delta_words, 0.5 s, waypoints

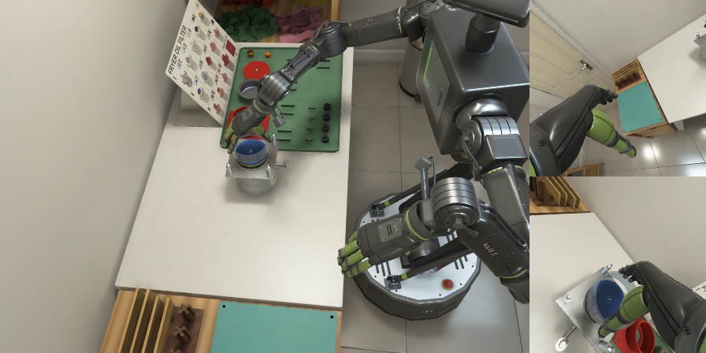R -155 1146 917, 1 100 0, -98 1 -22, 96, tips 15 -17 121, 21 109 123, 4 106 125, -13 103 122, -28 101 104. L 130 870 408, 0 100 0, 100 0 6, 96, tips 15 12 123, 21 -106 124, 4 -106 125, -13 -107 122, -28 -104 102. Base. Camera 2087, -8 82 57, 100 9 0

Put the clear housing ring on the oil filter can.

R right 1 down 19 near 1 tipnear 1 tipright 1 close 1t499511504i499496502m501497501r500499500 L right 0 B500500500
